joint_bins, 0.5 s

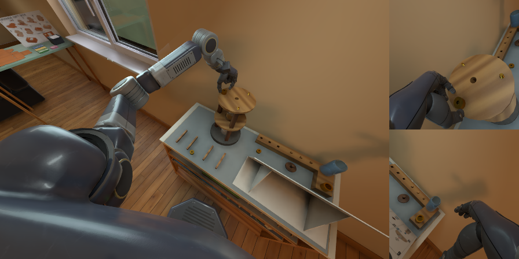R joints 86 57 -37 83 61 -95 -30, 392 -572 301, 0 0 -100, 100 0 0, 96, tips 15 -12 123, 21 106 124, 4 106 125, -13 107 122, -28 104 102. L joints 28 80 -64 69 75 -73 -7, 625 95 333, 0 0 -100, -74 68 0, 23, tips 15 -21 124, 15 -75 125, 7 -44 74, -10 -40 66, -22 -39 60. Torso joints 654. Base. Head 23 55. Camera 100 27 724, 53 23 -82, 39 -92 0

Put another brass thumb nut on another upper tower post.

128 128 128 128 128 128 128 255 128 128 128 128 128 128 128 128 128 128 128 128 128 128 128 93 141 119 133 117 129 174 60 128 128 128 128 130 128 128 128 128 128 128 128 128 128 128 127 128 128 128 128 128
